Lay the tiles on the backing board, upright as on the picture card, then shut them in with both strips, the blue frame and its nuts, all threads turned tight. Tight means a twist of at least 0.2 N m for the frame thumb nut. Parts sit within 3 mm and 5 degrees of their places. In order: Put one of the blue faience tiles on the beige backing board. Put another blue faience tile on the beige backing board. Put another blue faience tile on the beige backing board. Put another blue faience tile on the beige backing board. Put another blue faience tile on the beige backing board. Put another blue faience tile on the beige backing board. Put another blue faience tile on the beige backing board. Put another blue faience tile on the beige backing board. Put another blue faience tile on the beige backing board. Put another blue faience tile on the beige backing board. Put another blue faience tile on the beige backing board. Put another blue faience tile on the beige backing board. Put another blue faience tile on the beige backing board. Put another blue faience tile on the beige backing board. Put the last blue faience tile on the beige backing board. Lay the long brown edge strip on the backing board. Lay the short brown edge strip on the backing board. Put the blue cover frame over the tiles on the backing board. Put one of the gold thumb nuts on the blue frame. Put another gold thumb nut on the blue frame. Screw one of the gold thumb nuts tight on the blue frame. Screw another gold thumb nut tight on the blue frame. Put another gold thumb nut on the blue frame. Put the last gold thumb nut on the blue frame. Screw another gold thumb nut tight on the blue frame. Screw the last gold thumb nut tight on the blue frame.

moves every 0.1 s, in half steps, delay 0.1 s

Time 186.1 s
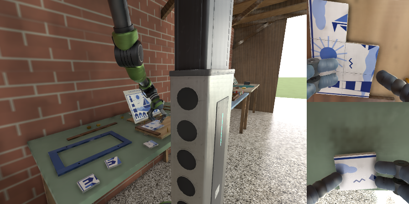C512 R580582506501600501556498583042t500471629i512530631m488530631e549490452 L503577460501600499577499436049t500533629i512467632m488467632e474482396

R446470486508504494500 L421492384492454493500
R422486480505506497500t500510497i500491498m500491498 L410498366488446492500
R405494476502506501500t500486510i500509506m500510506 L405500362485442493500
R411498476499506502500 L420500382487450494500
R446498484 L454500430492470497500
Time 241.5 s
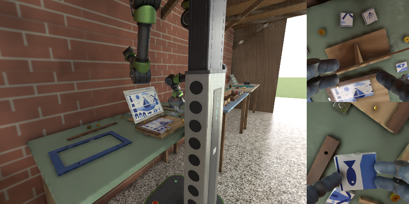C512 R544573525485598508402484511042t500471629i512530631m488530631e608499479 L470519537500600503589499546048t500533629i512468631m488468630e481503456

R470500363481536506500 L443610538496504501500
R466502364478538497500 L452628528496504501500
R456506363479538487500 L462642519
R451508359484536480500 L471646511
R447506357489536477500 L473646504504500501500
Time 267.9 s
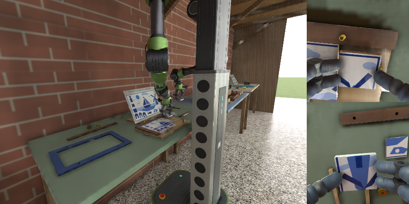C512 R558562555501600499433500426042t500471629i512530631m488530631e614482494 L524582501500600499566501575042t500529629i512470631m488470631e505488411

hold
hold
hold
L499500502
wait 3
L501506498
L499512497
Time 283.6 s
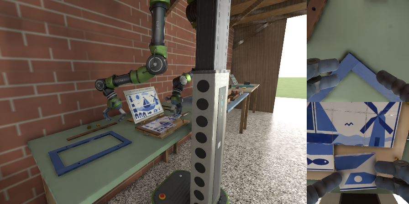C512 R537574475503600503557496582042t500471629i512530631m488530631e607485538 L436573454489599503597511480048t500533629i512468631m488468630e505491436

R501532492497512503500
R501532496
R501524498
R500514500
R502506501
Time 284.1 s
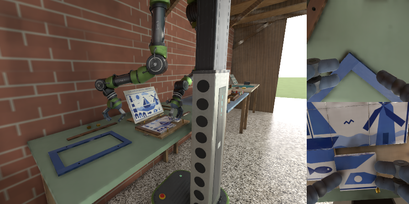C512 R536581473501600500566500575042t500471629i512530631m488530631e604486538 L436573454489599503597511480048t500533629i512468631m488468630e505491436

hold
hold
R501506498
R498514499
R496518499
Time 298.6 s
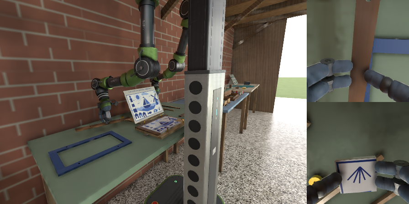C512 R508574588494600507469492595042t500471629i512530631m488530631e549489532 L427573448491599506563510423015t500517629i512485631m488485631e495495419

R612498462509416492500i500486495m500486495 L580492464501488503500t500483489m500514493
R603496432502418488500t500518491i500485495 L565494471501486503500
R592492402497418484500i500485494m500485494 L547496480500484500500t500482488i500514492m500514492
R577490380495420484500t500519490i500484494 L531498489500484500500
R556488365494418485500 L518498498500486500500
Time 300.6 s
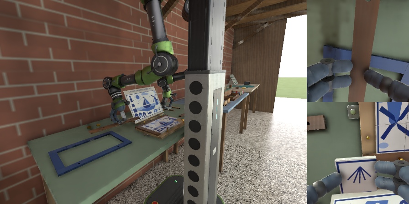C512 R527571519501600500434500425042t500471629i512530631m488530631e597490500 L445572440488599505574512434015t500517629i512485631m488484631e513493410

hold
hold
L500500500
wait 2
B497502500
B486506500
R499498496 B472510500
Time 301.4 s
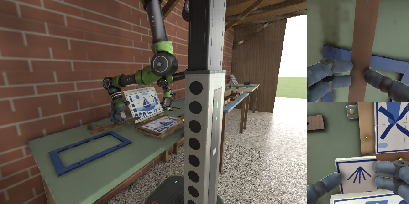C512 R527572518501600499434500425042t500471629i512530631m488530631e597490499 L446572440488599505574512434015t500517629i512485631m488484631e512493409

B460515500
B452519500
R505496491 B448520500
B449519500
B455518500
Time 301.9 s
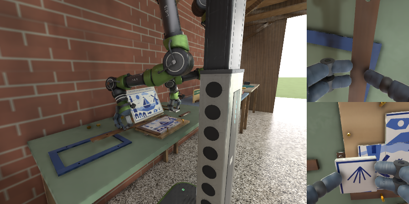C512 R541571491500600500434500425042t500471629i512530631m488530631e611490473 L460572413488599505574513434015t500517629i512485631m488484631e526493383

B466514500
B479508500
B492503500
hold
L498500506
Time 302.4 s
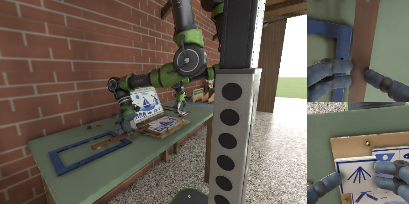C512 R546571481500600500434500425042t500471629i512530631m488530631e615490462 L464572403488599505574513434015t500517629i512485631m488484631e531493373

hold
hold
hold
R502504494
R501512498
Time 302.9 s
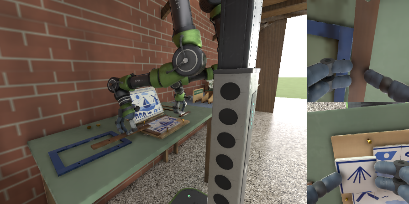C512 R545572482501600500434500425042t500471629i512530631m488530631e615490463 L464572403488599505574512434015t500517629i512485631m488484631e531493373

R499524497
R499534497
R500540494
R503540492
R503530492
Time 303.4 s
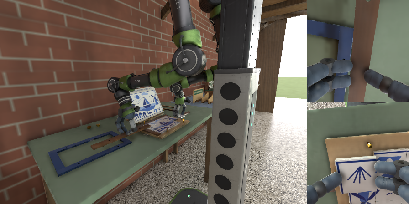C512 R545578481501600499434500425042t500471629i512530631m488530631e613491464 L463572404488599505574512434015t500517629i512485631m488484631e531493373

R501522496
R501516498
R500514500
R500514500
R500514500
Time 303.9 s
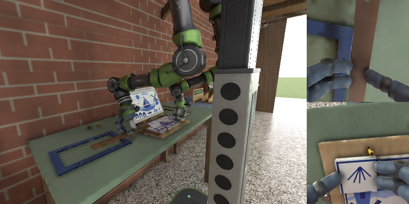C512 R545583480501600499433500425042t500471629i512530631m488530631e612492464 L464572404488599505574512434015t500517629i512485631m488484631e531493373

hold
R496504499
R494500498
R494500498
R496500499
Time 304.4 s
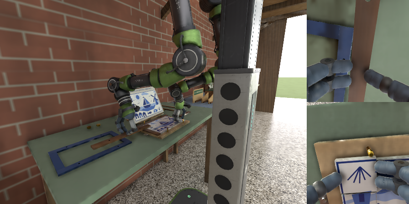C512 R545585480501600499433500425042t500471629i512530631m488530631e610492464 L464572404488599505574512434015t500517629i512485631m488484631e531493373

R496504499t500516492i500487495m500487495
Rt500506498i500495499m500495499
Rt500499500i500501500m500501500
Rt500498500i500503500m500503500
Rm500503500
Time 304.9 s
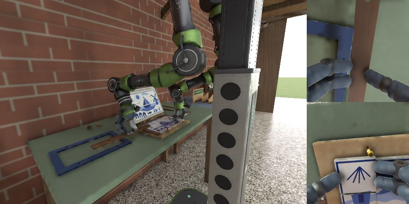C512 R544586480501600499433500425043t500470629i512529631m488529630e610492464 L464572404488599505574512434015t500517629i512485631m488484631e531493373

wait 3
Ri500501501
Rm500501501
R502500501
Rm500502501
hold
hold
Rt500504501i500495500m500495500
hold
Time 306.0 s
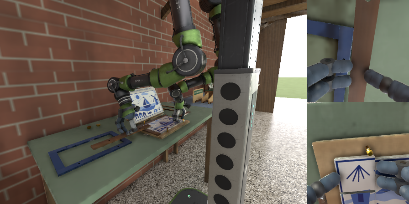C512 R544585480500600499433500425047t500468629i512532631m488532631e610492464 L464572404488599505574512434015t500517629i512485631m488484631e531493373

R502500501t500504501
Rt500501500i500499500m500500499
Rt500503499i500498499m500499499
Rt500503498m500499499
Rt500504499i500497499m500497500
Rt500504499
Rm500498500
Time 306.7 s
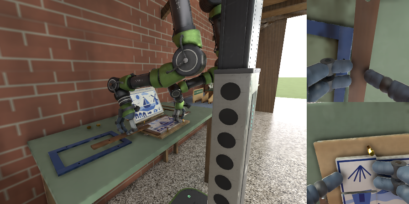C512 R544585481501600500433500425038t500472629i512527630m488527630e610492464 L464572404488599505574512434015t500517629i512485631m488484631e531493373

Rt500503499i500497499m500497499
Rt500499501i500500501m500499500
Ri500500501m500500501
R500498500
R497498501
R497500503
R496500505
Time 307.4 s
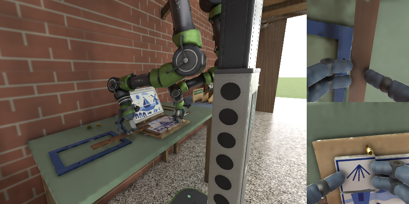C512 R544585481501600499433500425034t500474629i512525631m488525631e610492464 L464572404488599505574512434015t500517629i512485631m488484631e531493373

R497500503
hold
Rt500491501i500507500m500507500
Rt500490501
Rt500489501
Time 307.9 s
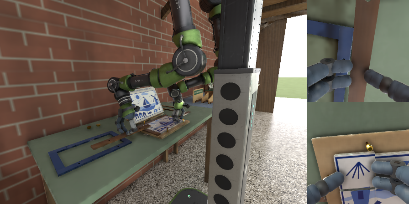C512 R543585481501600499434500425039t500471629i512528631m488528631e609492464 L464572404488599505574512434015t500517629i512485631m488484631e531493373

Rt500495500
Rt500500499
Rt500503500
Rt500503500
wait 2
R502492501
R502486501500502500500
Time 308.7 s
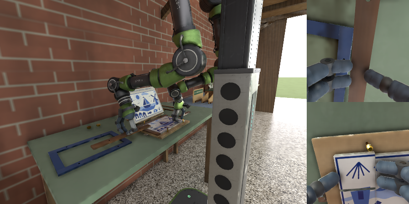C512 R543585481501600499434500425048t500467630i512532631m488532631e609492464 L464572404488599505574512434015t500517629i512485631m488484631e531493373

R503480499500508500500
R501480498501520503500
R503486499500548506500
R504494501499578510500
R504498501500602513500
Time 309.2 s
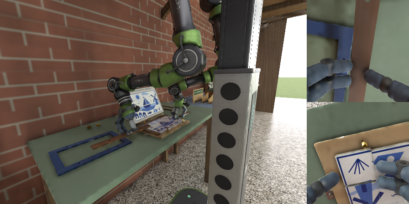C512 R544582481498600500420498440048t500467630i512532631m488532631e610492463 L464572404488599505574512434015t500517629i512485631m488484631e531493373

R504500499500614513500
R506500500500620513500
R506500500499620515500
R508500501500614513500
R506500500498602512500
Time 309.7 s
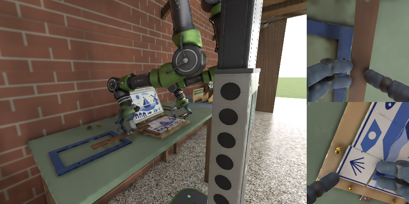C512 R544582482489599506404488527048t500467630i512532631m488532631e609492458 L464572404488599505574512434015t500517629i512485631m488484631e531493373

R504500499499574508500
R504500499500546506500
R503508499
R501518498
R500520500
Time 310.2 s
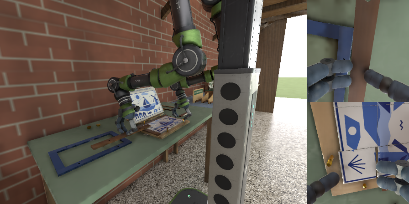C512 R545583482488599511427483566048t500467630i512532631m488532631e611491453 L464572404488599505574512434015t500517629i512485631m488484631e531493373

R500514500500500500500
R497506503
R494502504
R491500508
R493500508
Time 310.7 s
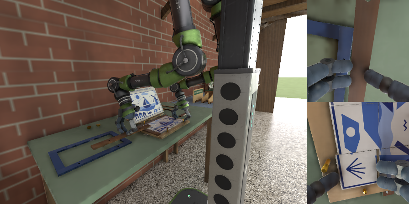C512 R544585482488599511427483566048t500467630i512532631m488532631e609491454 L464572404488599505574512434015t500517629i512485631m488484631e531493373

hold
hold
R503496499
R503492497
R504484495
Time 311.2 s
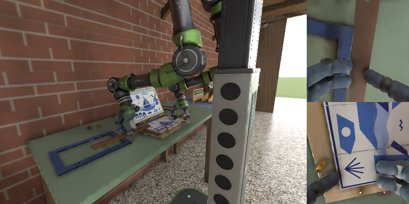C512 R544585483488599511427483566048t500467630i512532631m488532631e608492454 L464572404488599505574512434015t500517629i512485631m488484631e531493373

R504478495
hold
R503492499
hold
hold
hold
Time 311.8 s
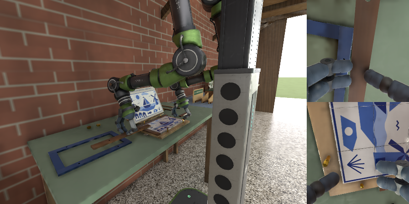C512 R544582483488599511427483566048t500467630i512532631m488532631e610491453 L464572404488599505574512434015t500517629i512485631m488484631e531493373

R500496500t500508500i500492500m500492500 L505500504501498503500
R500492500t500512500i500488500m500488500 L512502508
R501484503497498501500t500511500m500488500 L529504520501496503500
R504476506t500506497i500495498m500495498 L550504534
R509472518497498501500t500503500i500497500m500497500 L572504550503498499500
R513474530t500506497i500496498m500496498 L587502561503500497500
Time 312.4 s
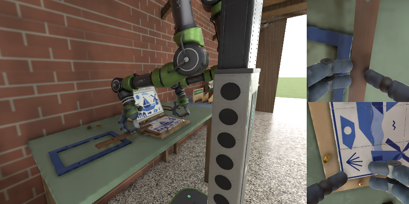C512 R544579483487599510426483566026t500478629i512521631m488521631e611491452 L468572407486599505575514435015t500517629i512485631m488484631e532492370

R522480554t500511495i500491497m500492497 L596504566502500494500
R529488575499500496500t500501500i500498500m500499500 L597504569501500492500
R539496596500500494500t500496503i500502502 L596504571497500490500
R543500610501500492500i500504502 L596502573495502490500
R547502615501500490500t500496502m500502501 L595502575495502490500
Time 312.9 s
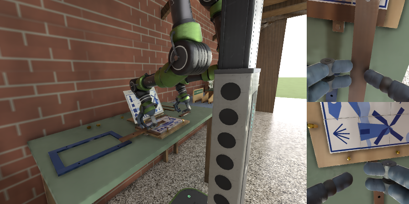C512 R550575496488599509426485565017t500483628i512517630m488517629e604492448 L489573422489599505576511436015t500517629i512485631m488485631e525491361

R549500618499500489500 L597502575498502489500
R547502615498502489500 L597504575499502491500
R546504608495502490500 L598504573499502491500
R539514591493502489500 L596504573499502491500
R531524572491500490500 L594504572499502491500
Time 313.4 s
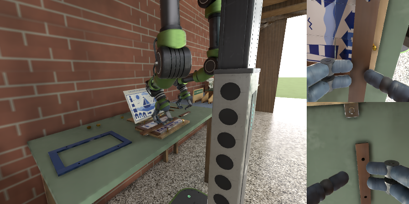C512 R561576523494600506425492566023t500479630i512519630m488519630e590495457 L511574439495600501575505434015t500517629i512485631m488485631e514494368

R518534546492500491500 L587504568
R511534525492500493500 L577506558500502494500
R506526508 L555508542
R504516501 L536510525
L517510512
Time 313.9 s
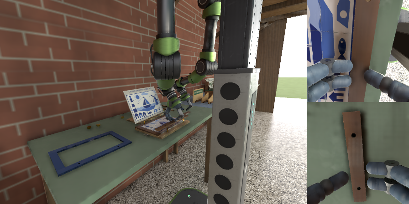C512 R565583533500600499425500566023t500479630i512519630m488519630e583495471 L530576453499600500574501433015t500517629i512485631m488485631e511495383

L507506504
hold
hold
hold
hold
hold
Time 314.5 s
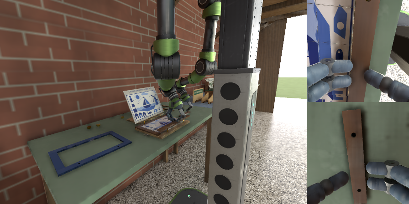C512 R565584533500600500425501566023t500479630i512519630m488519630e583495472 L532578455500600500574500433015t500517629i512485631m488485631e512495385

R499498496
hold
hold
R501498498
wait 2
R501502498 L501500498498500499500
R501508498 L501502498
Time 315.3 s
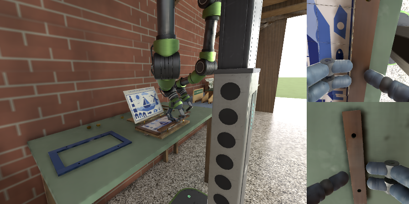C512 R565584533500600500425501566023t500479630i512519630m488519630e583495471 L532578455500600500574500433015t500517629i512485631m488485631e512495385

R503520499 L501502498497498501500
R503530499 L501502498
R501528498 L500504500
R501518498t500504500i500496500m500496500 L501508498
R501508498t500505500i500495500 L501510498
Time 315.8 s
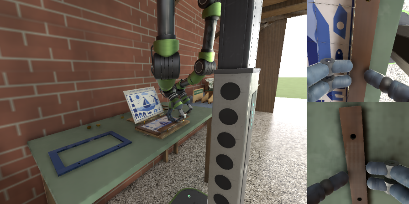C512 R565589533500600499425501567023t500479630i512519630m488519630e582495473 L532578455499600499575500433015t500517629i512485631m488485631e512495386

Rt500505500m500496500 L501510498
Rt500501500i500500501m500500501
Rt500503498i500498499m500498499
Rt500504498i500496499m500497499
Ri500496498
hold
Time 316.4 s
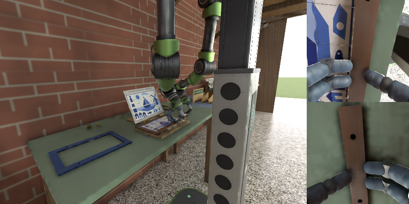C512 R565589533500600500425500567015t500484629i512517631m488516631e582495474 L532579455500600499575499433015t500517629i512484631m488484631e512495387

Rm500496498
Rt500504498i500496498
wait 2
Rt500506498i500495498m500495498 L501504498
L501500498
Rt500507497i500494497m500494497 L501496498
L501492498
Rt500508496i500493497m500493497 L501490498
hold
Rt500509495i500492496m500492496
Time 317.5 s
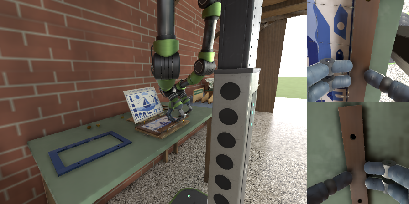C512 R565589533500600499425501567015t500484629i512517631m488516631e582495474 L532578455499600499575500433015t500517629i512484631m488484631e512495386

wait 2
Rt500510494i500491496m500491496
L503500499498502499500
Rt500511493i500490495m500490495 L503502499
L503502499
Rt500512492i500489494m500489494 L503504499
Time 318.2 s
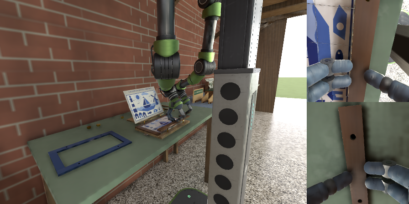C512 R565589533500600500425501567015t500484629i512516631m488516631e582495474 L532578455500600498574499433015t500517629i512484631m488484631e512495387

L503508499
Rt500513492i500488494m500488494 L501510498
L501510498
Rt500514491
hold
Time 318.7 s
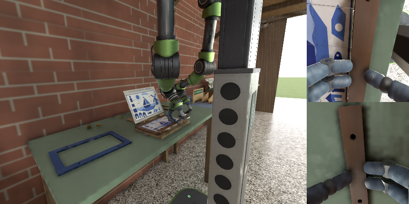C512 R565589533500600500425501567015t500484628i512516631m488516631e582495474 L532580456500600498574499433015t500517629i512484631m488484631e512495388

Rt500515490i500487493m500487493
hold
Rt500516490i500486493m500486493
hold
Rt500517488i500485492m500485492 L501502496
L501506496
L501512496
Rt500518487i500484491m500484491 L501518498
L501522498
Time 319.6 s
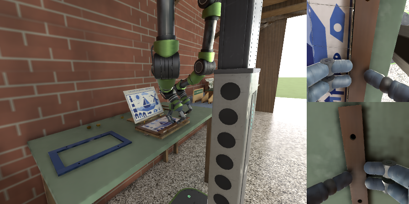C512 R565590533500600500425501567015t500484628i512516631m488516631e582495474 L532581455500600498574499433015t500516629i512484631m488484631e512495388

Rt500519487i500483491 L501522496
L501516496
Rt500520485i500483490m500483490 L501510496t500484489i500513493m500514492
Lt500494497i500505498m500505498
Lt500501500i500499500m500499500
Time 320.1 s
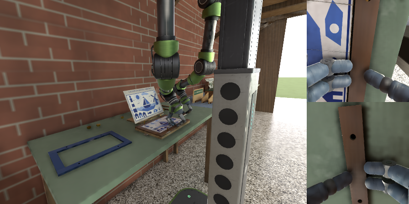C512 R565590533500600500425501567015t500484628i512516631m488516631e582495474 L532585455500600498574499433015t500516629i512484631m488484631e512495390

Lt500502500i500498500m500498500
L501502498t500503500i500497500m500497500
hold
Lt500501500
Li500498501
Li500498501m500498501
L501500498
Li500497501m500498501
Lm500498501
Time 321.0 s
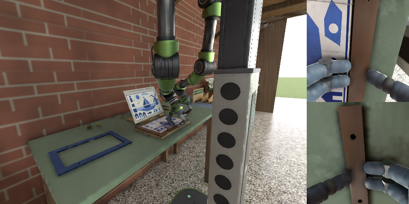C512 R565590533500600500425501567015t500484628i512517631m488517631e582495474 L533586455499600498574499433020t500519629i512482630m488482631e512495390

Lm500498501
Li500498501m500498501
Lt500504500i500493501m500493501
R501494496 L501494498m500492500
R501484496 L499484497i500493501m500492500
R501462498 L497464497502500501500t500502501i500497501m500497500
R499440497504496501500 L491448497i500501500m500501500
R496432492505490504500 L471448492504502501500m500503500
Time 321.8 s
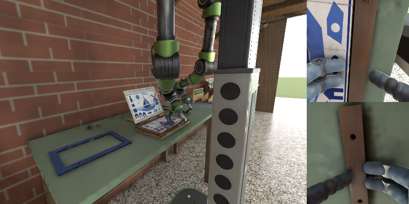C512 R565587533500600499425501566015t500484628i512516631m488516631e583495472 L532583455499600498574499433032t500523629i512474631m488474631e512495388

R491436482507478504500 L446460484505502504500i500502499
R481452470505462504500 L411476476507502504500
R472468459506446502500 L380486468506500506500
R461478447503432499500 L360492463508500509500i500501500
R455482438503422497500 L353494461509500511500
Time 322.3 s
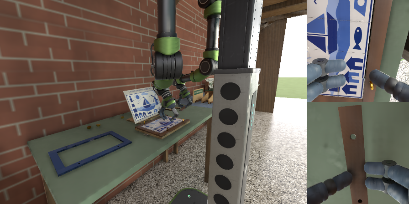C512 R562574529497600503412496548015t500484628i512516631m488516631e587495462 L517574452498600502573503432030t500524630i512476631m488477631e512495380

R451484433501416496500 L351494460508500513500
R451484433499414497500 L348492461508500513500
R451482433497412497500 L348492461508502515500
R450482435499414497500 L348492461506502513500
R452484435499416497500 L348492461504502512500
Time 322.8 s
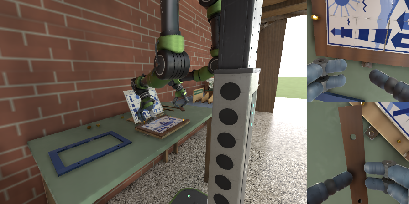C512 R551570514498600502401499484015t500484628i512516631m488516631e597494455 L482573444490599510573514433030t500524630i512477631m488477631e515495376

R455486438496422499500 L347492461503502510500
R463488447496434499500 L347492461499502508500
R472490459498448499500 L344492462496502505500
R484494473498464499500 L343492464496502501500
R490496486498480499500 L343492464492504497500
